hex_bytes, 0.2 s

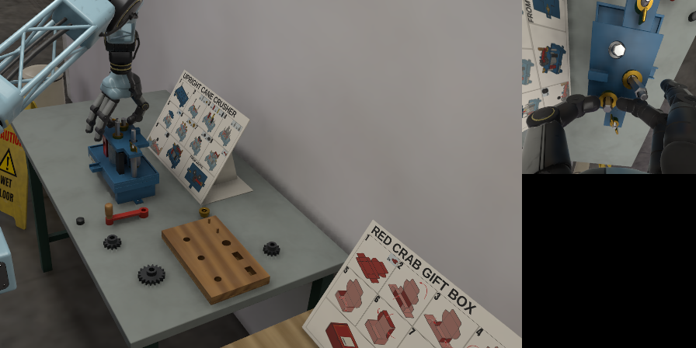R -347 793 1530, 0 100 1, -78 0 -63, 24, tips 0 -26 158, 30 95 176, 0 21 161, -30 95 176. Base. Camera 973, 5 52 85, 100 -10 0

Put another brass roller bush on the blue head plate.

7F680484A800800800F14800800800800800800800800800800800800800800800
